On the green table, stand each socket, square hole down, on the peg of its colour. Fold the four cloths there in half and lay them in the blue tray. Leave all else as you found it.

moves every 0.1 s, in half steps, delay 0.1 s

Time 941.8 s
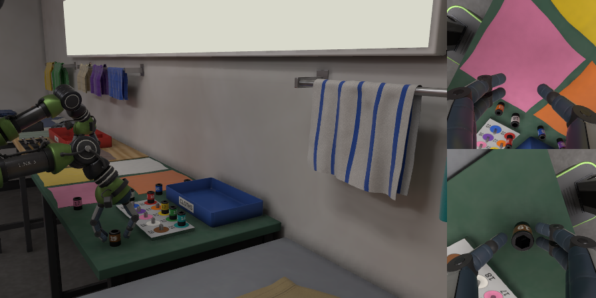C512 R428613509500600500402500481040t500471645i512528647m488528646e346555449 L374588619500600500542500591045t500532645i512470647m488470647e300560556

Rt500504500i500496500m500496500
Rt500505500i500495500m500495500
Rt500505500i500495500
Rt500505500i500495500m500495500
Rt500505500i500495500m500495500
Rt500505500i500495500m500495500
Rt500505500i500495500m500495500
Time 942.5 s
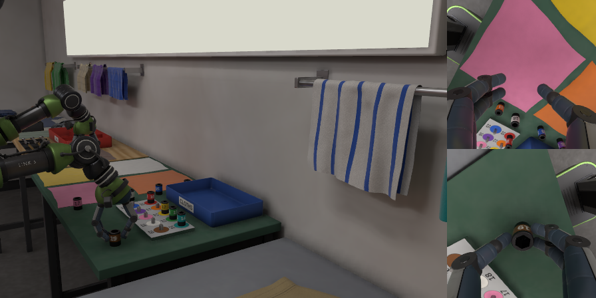C512 R428613509500600500402500481025t500478645i512521647m488521646e345555449 L374588619500600500542500591045t500532645i512470647m488470647e300560556

Rt500499500i500495500m500495500
R498500500t500501500i500499500m500499500
Rt500507497i500496498m500496498
Rt500514495i500492497m500493497
Rt500517493i500489495m500490496
Rt500515495i500488496
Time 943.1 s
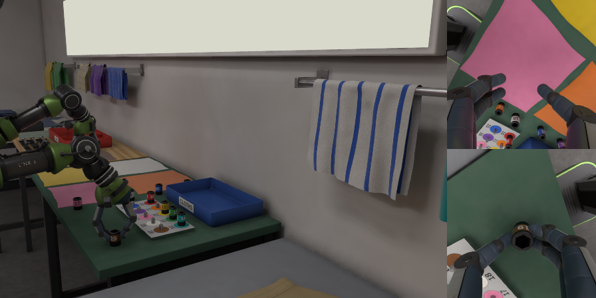C512 R427613509500600500402500481019t500481645i512518646m488517646e346555449 L374588619500600500542500591045t500532645i512470647m488470647e300560556

hold
Rt500513495
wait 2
R500490498
R498478499
R498456500
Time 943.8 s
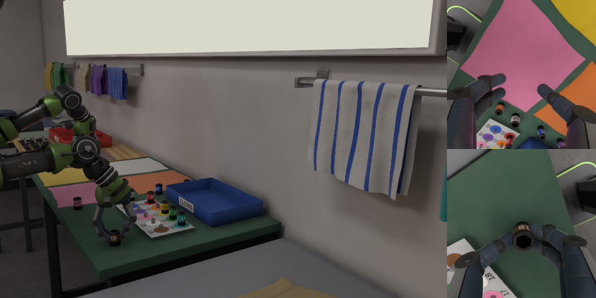C512 R427613509500600500402500481018t500482645i512518646m488517646e346555449 L374588619500600500542500591045t500532645i512470647m488470647e300560556

R500438502
R512424507
R527424516500502500500
R549446531500506500500
R568472545498510500500
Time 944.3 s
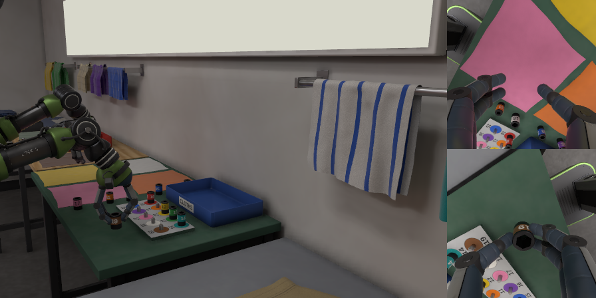C512 R429600510500600500402500482018t500482645i512518646m488517646e348556451 L374588619500600500542500591045t500532645i512470647m488470647e300560556

R581490553498512500500
R583496554500512500500
R583500554500512500500
R578506551500512498500
R559522539
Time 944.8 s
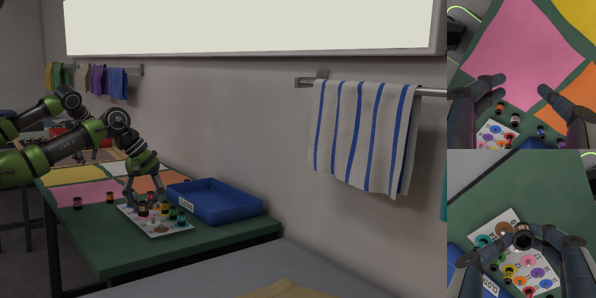C512 R445597521500600500401499489018t500482645i512518646m488517646e365560466 L374588619500600500542500591045t500532645i512470647m488470647e300560556

R537540526501506498500
R517542512502502500500
R505532503
R500516498
hold
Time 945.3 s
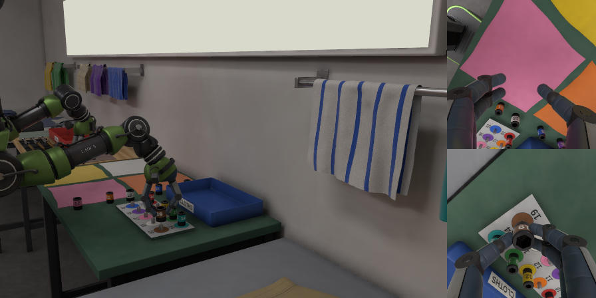C512 R456604528500600500400500494018t500482645i512518647m488517646e372561472 L374588619500600500542500591045t500532645i512470647m488470647e300560556

Ri500487495
hold
hold
R498500500
R500504500
R500506500
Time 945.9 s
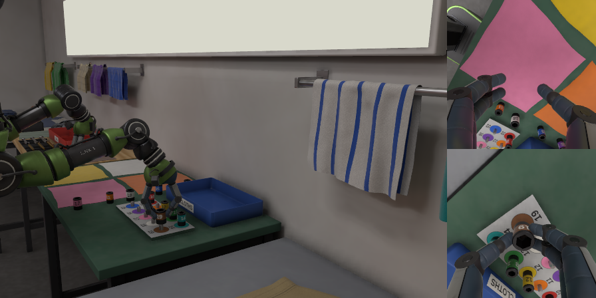C512 R456605528500600500400500494018t500482645i512518646m488517646e372561472 L374588619500600500542500591045t500532645i512470647m488470647e300560556

R500508498
R500508498
R500510498
R500508498
R498508499
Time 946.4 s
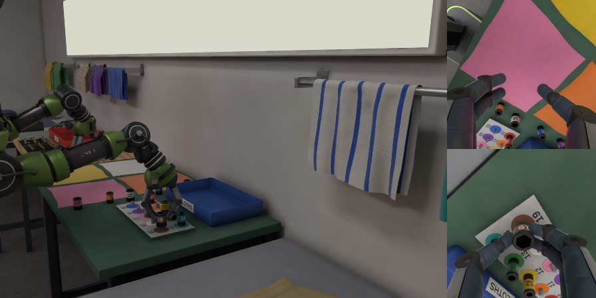C512 R456608528500600500400500494018t500482645i512518646m488517646e372561472 L374588619500600500542500591045t500532645i512470647m488470647e300560556

R500510498
R500510500
R500508500
R498508500
R498506499
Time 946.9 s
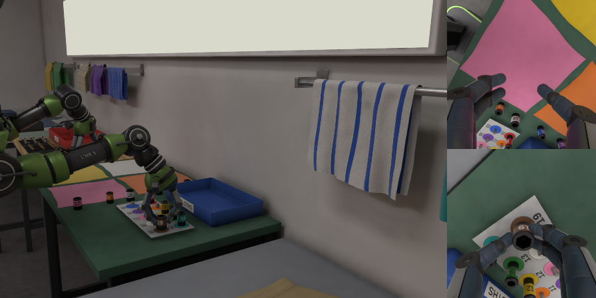C512 R456610528500600500400500494018t500482645i512518646m488517646e372561472 L374588619500600500542500591045t500532645i512470647m488470647e300560556

R500504498
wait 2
Rt500506498i500493498m500495498
Rt500499500i500499500m500499500
Rt500499500i500501500m500501500
Rt500498500i500503500m500503500
Rt500497500i500504500m500504500
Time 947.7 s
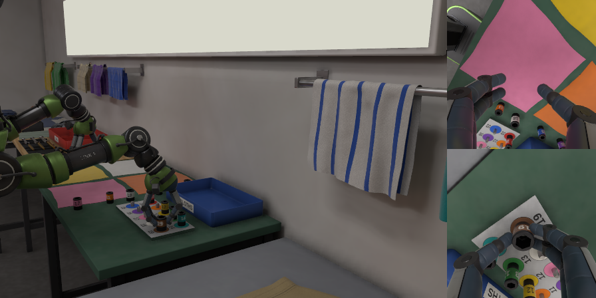C512 R456611528500600500400500494021t500481645i512519646m488518646e372561472 L374588619500600500542500591045t500532645i512470647m488470647e300560556

Rt500492500i500507500m500508500
R498500499i500507500m500508500
Ri500504500m500505500
hold
Rt500499500
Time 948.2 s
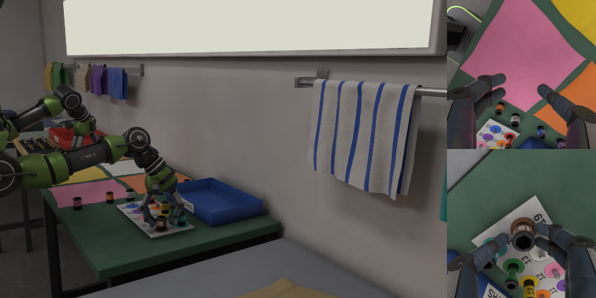C512 R456611528500600500400500494037t500473645i512527646m488527646e372561472 L374588619500600500542500591045t500532645i512470647m488470647e300560556

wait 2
R498490499 L500500492t500499500
R498478499 L500502484500502500500
R498458499 L501506469
R499442496 L501510454500504500500
R498430484500502500500 L504514439500506500500
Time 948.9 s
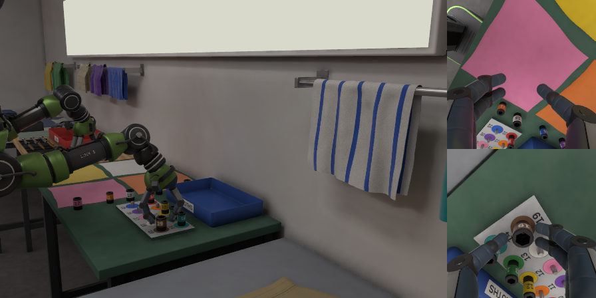C512 R456608528500600500400500494038t500472645i512527646m488527646e372561472 L374588617500600500543500590044t500531645i512470647m488470647e298560555

R498428467500504500500 L506516431500506500500
R499442443500508500500 L507516426500506500500
R498462422498510500500 L507516426500506500500
R496478408498510500500 L507516426500506500500
R496484404500510500500 L507518426500506500500
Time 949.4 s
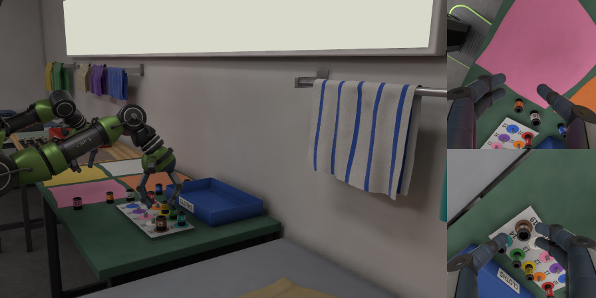C512 R456594519500600500400500498038t500472645i512527646m488527646e370561470 L376592602500600501547500588044t500531645i512470647m488470647e290558555

R497484404500510500500 L507518426500506500500
R498484406500510500500 L507518426498506499500
R498484406498510500500 L507518426498506499500
R496484408498510500500 L506520429498506500500
R496486415498510500500 L504524439
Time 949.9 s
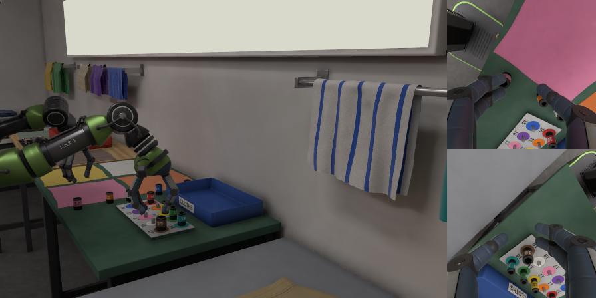C512 R456591500500600501400500505038t500472645i512527646m488527646e362560467 L378596587500600501550499586044t500531645i512470647m488470647e285557561

R496486425500508498500 L503530454500504500500
R497490443500506498500 L500528473
R499492461 L499524488
R500496482498502500500
hold
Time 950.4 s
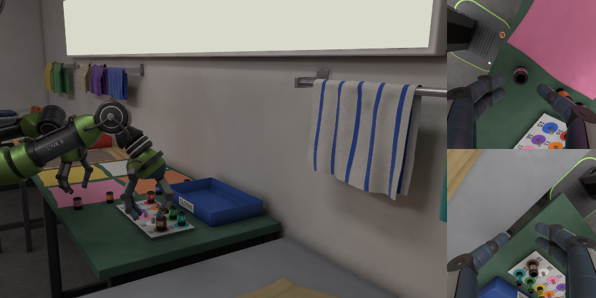C512 R455588482500600500401500512038t500472645i512527646m488527646e357560468 L379602576500600501553499585044t500531645i512470647m488470647e284557565

hold
L498500500
hold
Lt500497500i500504500m500504500
L498502500t500495499i500504499m500504499
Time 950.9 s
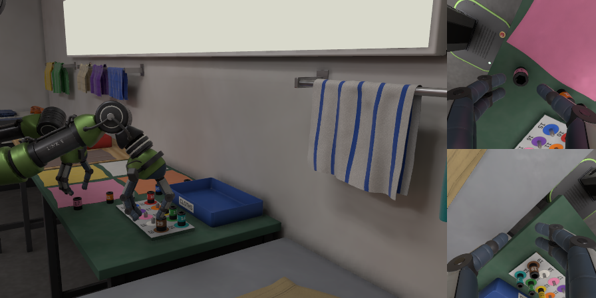C512 R455588481500600500401500512038t500472645i512527646m488527646e358560468 L379603576500600501553500585044t500531645i512470647m488470647e284557564

L498506500t500497500i500503500m500503500
L498514500498500499500t500494499i500505499m500505499
L498522500t500501500i500499500m500499500
L499530502i500500501m500500501
L498536500t500502501i500499501m500499501
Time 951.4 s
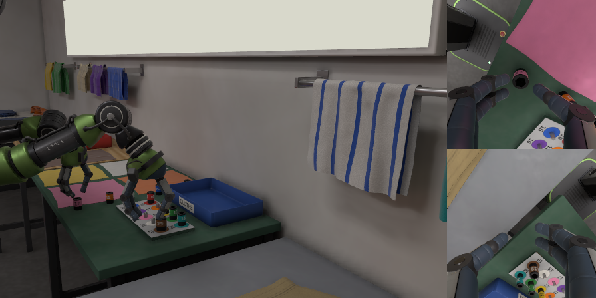C512 R455588481500600500401500512038t500472645i512527646m488527646e358560468 L379606576500600500553500585035t500526645i512474646m488474646e283557564

L498534500
L498530500
L500522500
L500514500
L500506498
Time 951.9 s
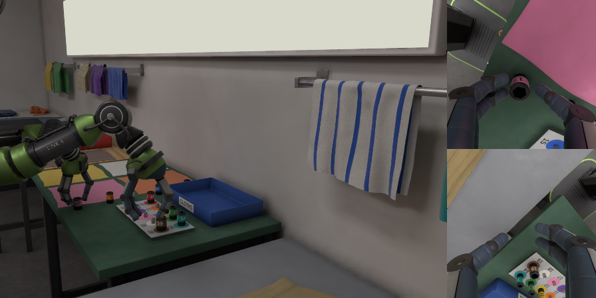C512 R455588481500600500401500512038t500472645i512527646m488527646e358560468 L379613576500600499553500585037t500527646i512474647m488474647e283557564

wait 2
L498500500
hold
Lt500495500i500505500m500505500
Li500506500m500506500
Lt500495500i500506500m500506500
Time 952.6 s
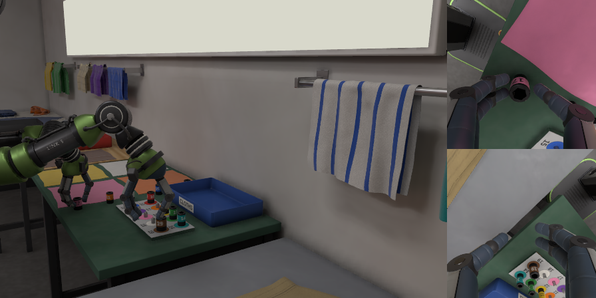C512 R455588481500600500401500512038t500472645i512527646m488527646e358560468 L379613576500600499553500585032t500525646i512476647m488476647e283557564

Lt500495500i500506500m500506500
Lt500495500i500506500m500506500
Lt500495500i500506500m500503500
Lt500497500i500501500m500500499
Lt500494498i500505498m500506498
Lt500489495i500509496m500510496
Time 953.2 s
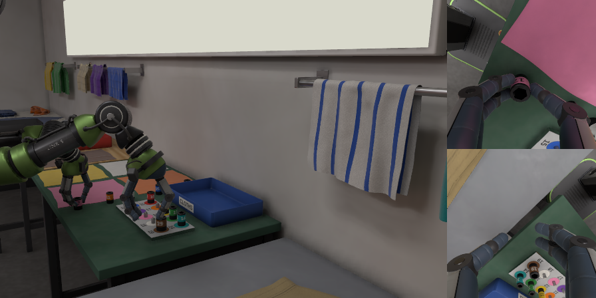C512 R455588481500600500401500512038t500472645i512527646m488527646e358560468 L379613576500600499553500585020t500519646i512482648m488481647e283557564

Lm500510497
Li500510497m500510497
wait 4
L498498499
hold
hold
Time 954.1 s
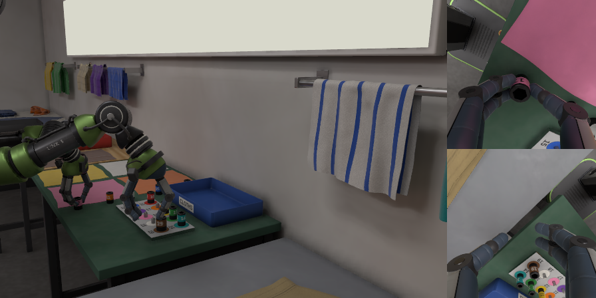C512 R455588481500600500401500512038t500472645i512527646m488527646e358560468 L379613576500600499553500585017t500518645i512484647m488483647e283557564

L498488500
L498476500
L498454500
L501436498
L517424492t500488496i500510496
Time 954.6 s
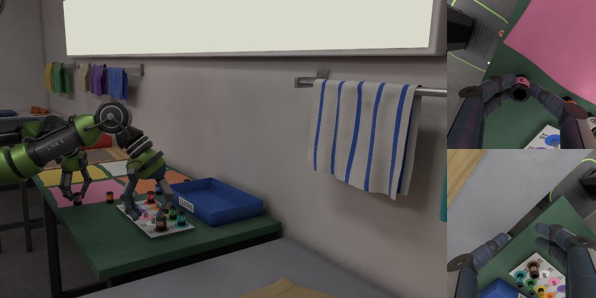C512 R455588481500600500401500512038t500472645i512527646m488527646e358560468 L379610576500600500553500585017t500518645i512484647m488483647e283557564

L535426483500500502500t500487495i500512495m500511496
L561448473500498502500t500485495i500513495m500512496
L582474466
L595492461500498500500
L597496460500498500500
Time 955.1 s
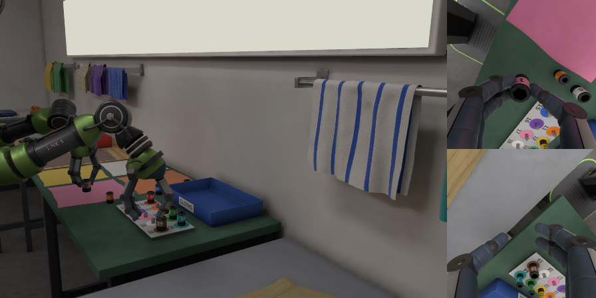C512 R455588481500600500401500512038t500472645i512527646m488527646e358560468 L391597571500600500552500585016t500517645i512484647m488484647e295560565

L595498461500498500500
L595498461500496500500
L595498461
L595498461500498498500
L595498461500498498500
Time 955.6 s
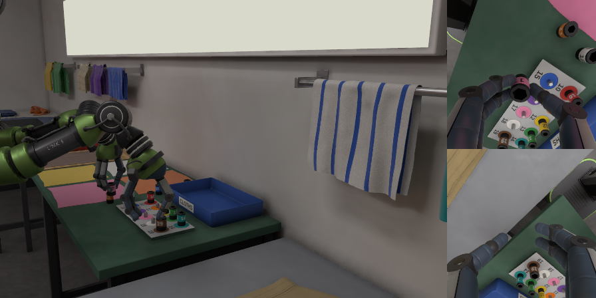C512 R455588481500600500401500512038t500472645i512527646m488527646e358560468 L413597562499600500550500586016t500517645i512484647m488484647e319560562

L595498461
L595498461500498498500
L592502462500498498500
L571520469500498498500
R496498499 L547538481
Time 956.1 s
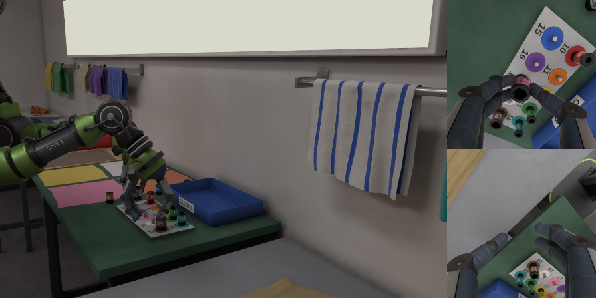C512 R456588481500600500401500512038t500472645i512527646m488527646e357560468 L435597553499600500549500587016t500517645i512484647m488484647e341555557

L520544491
L506534499
L498518500
hold
hold
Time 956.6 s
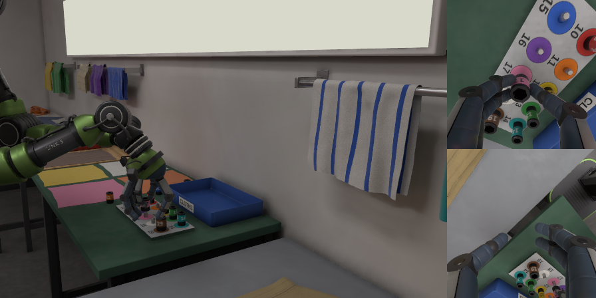C512 R455588481500600500401500512038t500472645i512527646m488527646e357560468 L440605552500600500549500587016t500517645i512484647m488484647e347553555

hold
L498498500
L498500500
L498504500
L500508500
L498510500
L499510502
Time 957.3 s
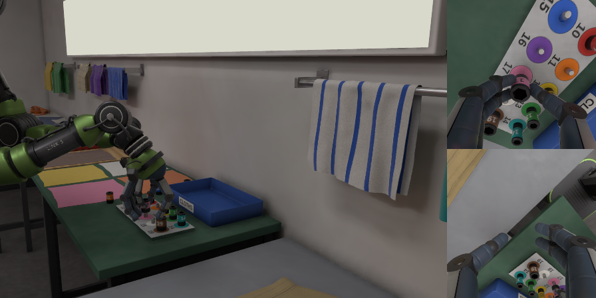C512 R455588481500600500401500512038t500472645i512527646m488527646e357560468 L440606552500600500549500587016t500517645i512484647m488484647e347553555

L497508503
L498508500
L498508500
L498508500
L498508500
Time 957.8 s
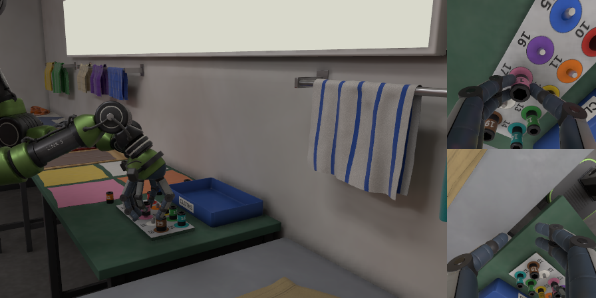C512 R455588481500600500401500512038t500472645i512527646m488527646e357560468 L440608552500600500549500587016t500517645i512484647m488484647e347553555

L498508500
L498508500
L498506500
hold
L498498500
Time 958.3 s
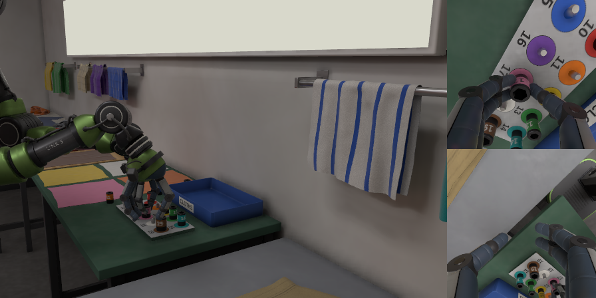C512 R455588481500600500401500512038t500472645i512527646m488527646e357560468 L440611552500600500549500587016t500517645i512484647m488484647e347553555

hold
hold
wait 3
Lt500486494i500512495m500511496
Lt500493498i500506498m500505499
Lt500501500i500500501m500499500
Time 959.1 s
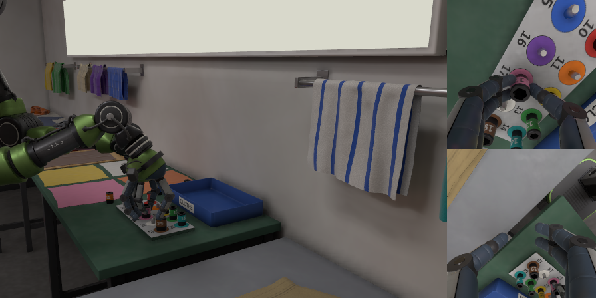C512 R455588481500600500401500512038t500472645i512527646m488527646e357560468 L440610552500600500549500587016t500517645i512484647m488484647e347553555

Lt500502500i500499500m500498500
Lt500503500i500498500m500497500
Lt500503500i500497500m500496500
Lt500508500i500491499m500492500
hold
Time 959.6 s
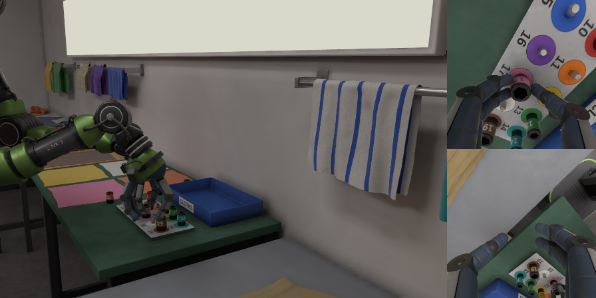C512 R455588481500600500401500512038t500472645i512527646m488527646e357560468 L440610552500600500549500587023t500521645i512481647m488480647e347553555

hold
Li500498500
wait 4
L496500501
hold
hold
L496498501
hold
hold
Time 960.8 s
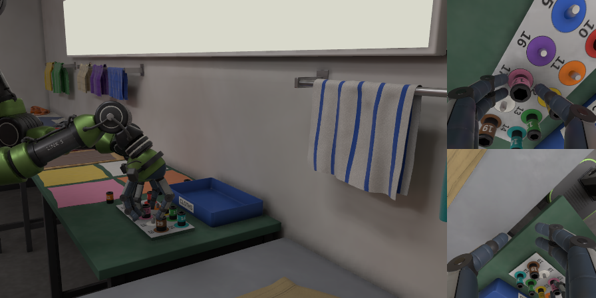C512 R455588481500600500401500512038t500472645i512527646m488527646e357560468 L440611552500600500549500587037t500528645i512473646m488474647e347553555

L498496500t500501500i500499500m500499500
L498488500
L498476500
L496456501
L490440509500498500500
L470440528
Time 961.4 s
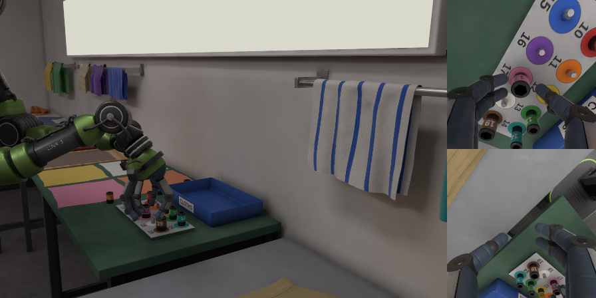C512 R455588481500600500401500512038t500472645i512527646m488527646e357560468 L440607552500600500549500587039t500529645i512473647m488473647e347553555

L449454551500496500500
L432476568
L425490574500496500500
L424498576500496502500
L424498576500496502500
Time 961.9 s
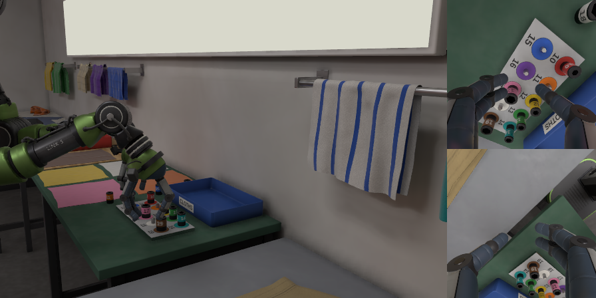C512 R455588481500600500401500512038t500472645i512527646m488527646e357560468 L429598563500600500547500588039t500529645i512473647m488473647e336557559

L424498576500496500500
L422500576502496500500
L422500576502496500500
L424500576502496501500
L432506568500496500500
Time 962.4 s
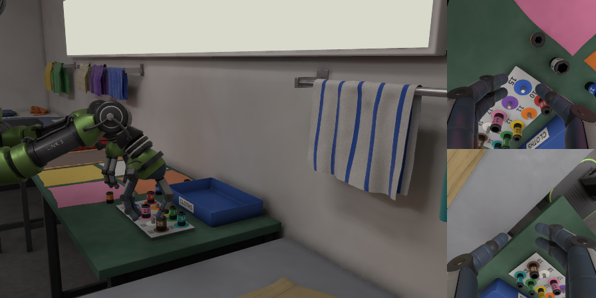C512 R455588481500600500401500512038t500472645i512527646m488527646e357560468 L414598578500600500544500590039t500529645i512473647m488473647e319560563

L443516555500496500500
L465522533
L483524516
L495516503
hold
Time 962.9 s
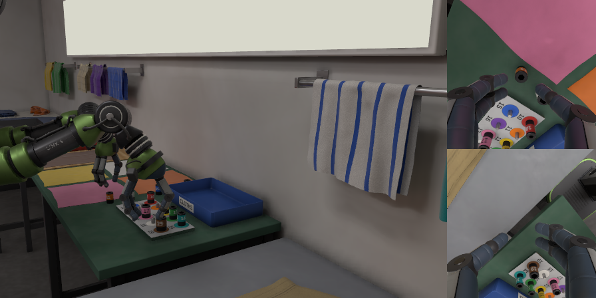C512 R455588481500600500401500512038t500472645i512527646m488527646e357560468 L401601591500600500542500591039t500529645i512473647m488473647e310561563

L498500499
hold
hold
L498502500m500501500
L500508500t500496499i500503499m500504499
L499516502t500497500i500502500m500502500
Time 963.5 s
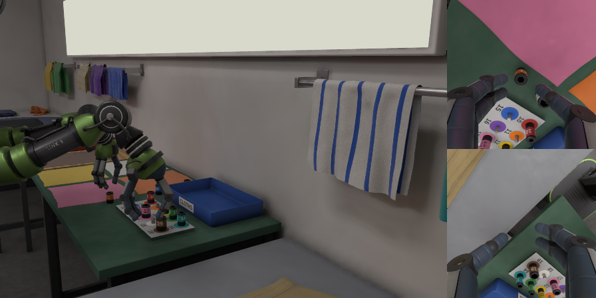C512 R455588481500600500401500512038t500472645i512527646m488527646e357560468 L401602591500600500542500591039t500529645i512473647m488473647e309561563

L499524502t500495499i500504500m500504499
L499532502t500500501i500501500m500499500
L498536500m500499500
L498536500i500499500
L498532500
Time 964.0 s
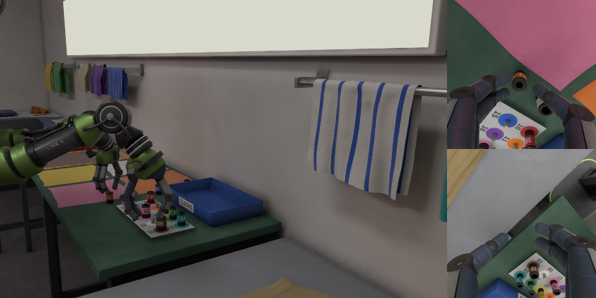C512 R455588481500600500401500512038t500472645i512527646m488527646e357560468 L401608592500600500542500591033t500526646i512476646m488475646e309561563

L498524499
L498514499
L498508499
hold
hold
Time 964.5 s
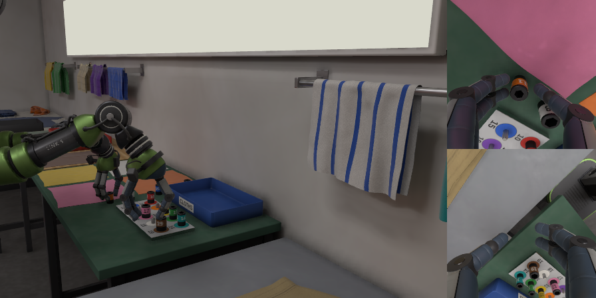C512 R455588481500600500401500512038t500472645i512527646m488527646e357560468 L401614592500600500542500591034t500526646i512475646m488475646e308561563

L498498500
hold
Lt500495499i500503500m500504500
Lt500494499i500504500m500505500
Lt500494499
Lt500495500i500504500m500505500
Lt500496500i500504500m500505500
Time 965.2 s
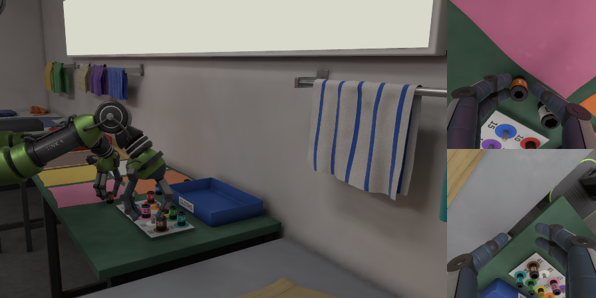C512 R455588481500600500401500512038t500472645i512527646m488527646e357560468 L401614592500600500542500591025t500521645i512478646m488479646e308561563

Lt500496500i500504500m500505500
Lt500496500i500504500m500499500
Lt500496500i500504500m500498500
Lt500501500i500504500
Li500504500
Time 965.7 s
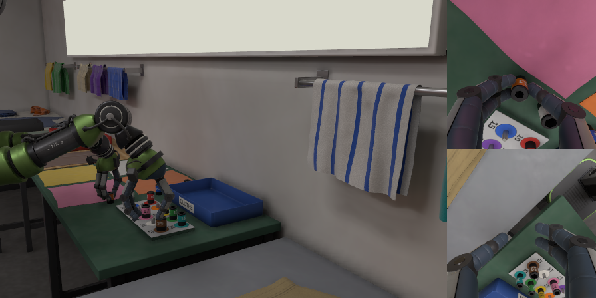C512 R455588481500600500401500512038t500472645i512527646m488527646e357560468 L401614592500600500542500591016t500516645i512484646m488481647e308561563

Li500504500
Lt500498499i500501499m500502499
Lt500492497i500504498m500506498
Lt500489497i500505498m500508498
Lt500494499i500503499m500505499
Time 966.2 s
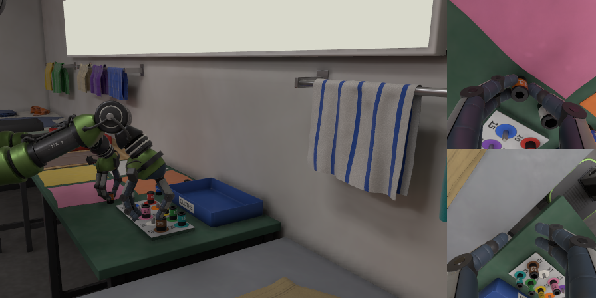C512 R455588481500600500401500512038t500472645i512527646m488527646e357560468 L401614592500600500542500591015t500516645i512487646m488481646e308561563

Lt500494498i500505498m500506498
Lt500493497i500506498m500508498
Lt500492497
Lt500492497i500507498m500509497
hold
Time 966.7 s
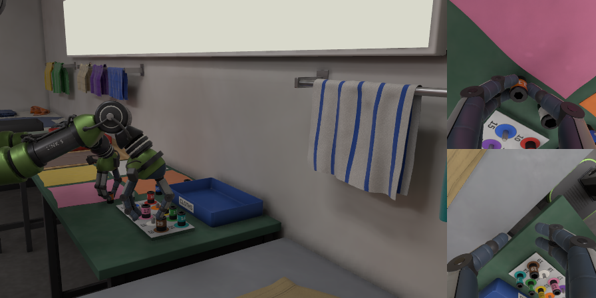C512 R455588481500600500401500512038t500472645i512527646m488527646e357560468 L401614592500600500542500591012t500514645i512487646m488482646e308561563

L498498499
L498490499
L498476499
L500454500
L501434498
L519422491500502502500t500491497
